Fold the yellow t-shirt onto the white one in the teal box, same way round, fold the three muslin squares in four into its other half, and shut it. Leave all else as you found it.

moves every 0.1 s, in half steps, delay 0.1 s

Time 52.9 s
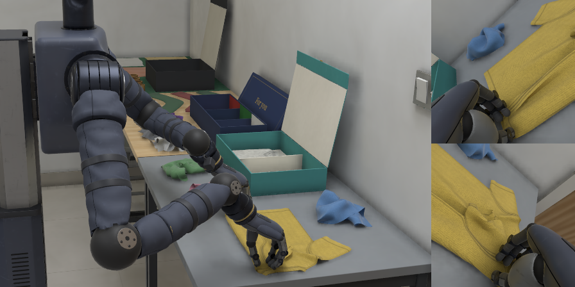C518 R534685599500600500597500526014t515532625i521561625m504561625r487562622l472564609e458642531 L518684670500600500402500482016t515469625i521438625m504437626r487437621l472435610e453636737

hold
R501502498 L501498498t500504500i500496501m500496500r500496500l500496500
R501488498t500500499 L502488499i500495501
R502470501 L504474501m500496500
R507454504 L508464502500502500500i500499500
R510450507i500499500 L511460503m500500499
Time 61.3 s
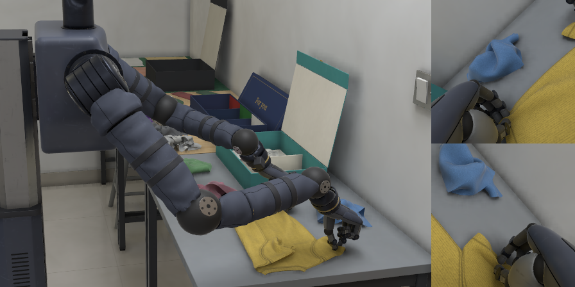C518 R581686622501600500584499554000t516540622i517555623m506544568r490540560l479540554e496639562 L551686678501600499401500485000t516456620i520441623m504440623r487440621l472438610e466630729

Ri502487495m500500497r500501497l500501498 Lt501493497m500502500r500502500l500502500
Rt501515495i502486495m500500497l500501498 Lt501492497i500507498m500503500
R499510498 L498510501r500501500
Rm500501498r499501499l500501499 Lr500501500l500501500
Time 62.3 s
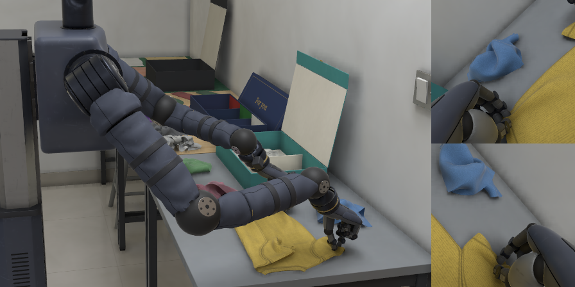C518 R581685622501600501584499554000t515540623i516555624m506545563r490543556l478542551e496639562 L550685678501600499401501485000t517455621i521441624m504443623r487445621l472443610e466630729

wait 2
R499500498 L498506499
R499488498500502500500 L498500499501500502500
R498472499 L498492499
R496460499502504499500 L496486499501500502500
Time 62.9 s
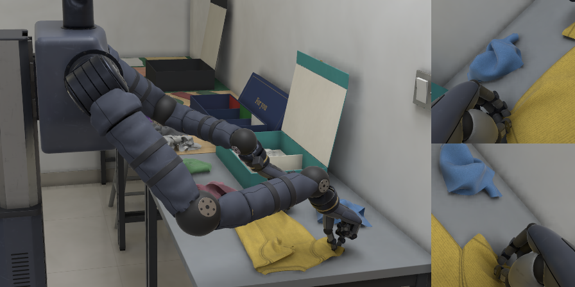C518 R581684621501600500584499554000t515540623i516555624m506545563r490543556l478542551e495639561 L550685678500600500401500485000t517455621i521441624m504443623r487445621l472443610e466630730

R496456501503504497500 L496482501t500490496i499510497
R494460500503504497500 L496484501
R488464498501504496500 L496486499501498498500m501503500
R485468495501504496500 L496488499501498496500t500489496r500501500l500501500
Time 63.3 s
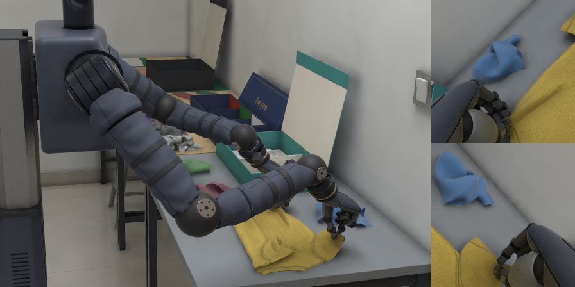C518 R579675621503600502586496551000t515540623i516555624m506545563r490543556l478542551e495638558 L549682678499600500401499485000t517455621i521441625m504444623r487445621l472443610e466629730

R476472495504504495500 L494490498502498494500
R471472493504504495500 L492490498502498494500t501488495i499511497m500503499r500501500l500501500
R463474491504504495500 L490492497501498496500r500501500l500501500
R459476490503504497500 L490492497499498496500m500504499r500501500l500501500
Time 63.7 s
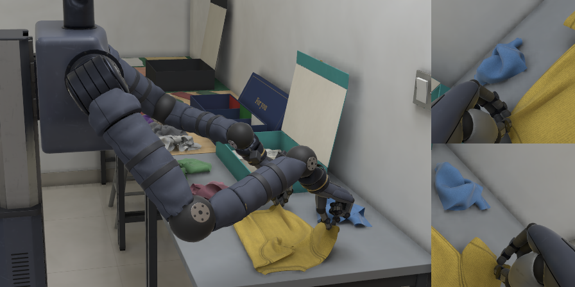C518 R574669620507600504587492548000t515540623i516555624m506545563r490543556l478542551e491640553 L548680677503600501402503483000t517455622i521441625m504445624r487446621l472444610e465630731

R453480490501504496500 L488494498500498494500t501487495i500512496r500502500l500502500
R451482489502504494500 L488496498
R457488491 L490498499501498496500t501486494m500504498
R469494493502502499500 L492498498i499513496r500501500
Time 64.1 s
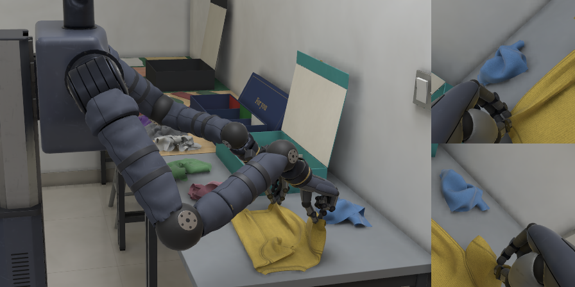C518 R565665618511599506588488546000t515540623i516555624m506545563r490543556l478542551e484641548 L546678677507600501402507482000t517455622i521442626m504445625r487448621l472446610e463631732

R485498495 Lm500504498
R494500498 Ll501501500
Lt501486494i499513495m500504499r500501500
hold
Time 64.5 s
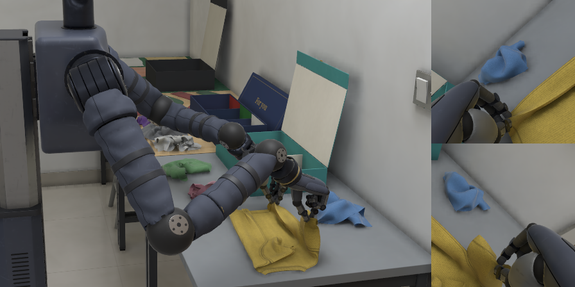C518 R561664617511599506588487545000t515540623i516555624m506545563r490543556l478542551e482642546 L545678677507600502402508481000t517455622i521442626m504446624r487449621l472447610e463631732

Lt501485494
R498500501 Ll500501500
R490500499501502496500 L498500499501500496500m501504498
R478502497502504492500 L494498498502500492500t501485493i499514495r500501500
R462504493503506489500 L490498497502500488500
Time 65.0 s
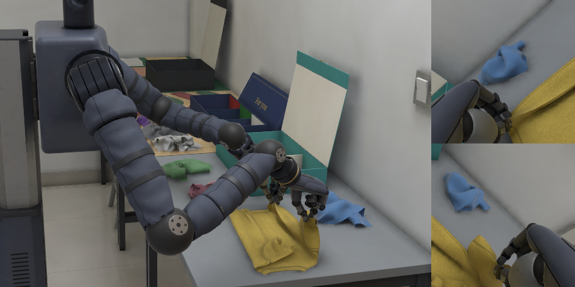C518 R560664617513599507589485544000t515540623i516555624m506545563r490543556l478542551e480643545 L545678677509600502402509481000t517455623i521442626m504446625r487450621l473448610e462632732

R453506490506506487500 L489498497503500484500
R451508489507508485500 L486500498503500482500m500505498
R455510490507508485500 L486498498503500482500
R456514493507508485500 L488500498503500482500e483508507
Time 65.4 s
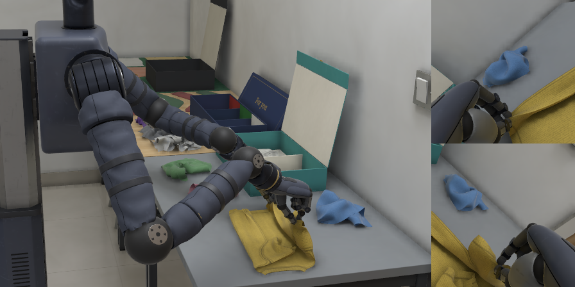C518 R551665615523597510589475538000t515540623i516555624m506545563r490543556l478542551e467646541 L543678676521598504404521482000t517455622i521442626m504447625r487450621l473448610e458634734

R458516494507508485500 L490500497503500482500
R460518494505508485500 L489502497503500482500
R462522493505508485500 L487504496503500482500
R465528491505508483500 L487508496504500480500
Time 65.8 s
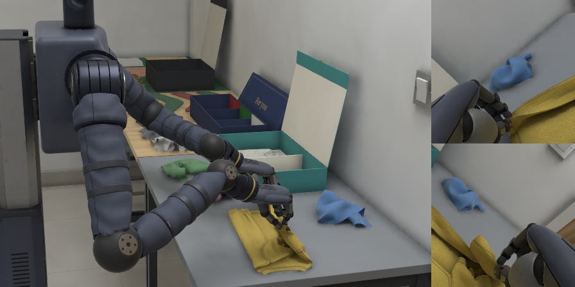C518 R543669614534593512587463532000t515540623i516555624m506545563r490543556l478542551e451649540 L541678676533594507408534482000t517455622i521442626m504447625r487450621l473448610e454636734

R466532494505508483500 L489512497504500480500
R468538495505508485500 L488514498504500480500
R473540494505508485500 L488516498503500482500
R478536496504508487500e434508532 L490516499502500486500
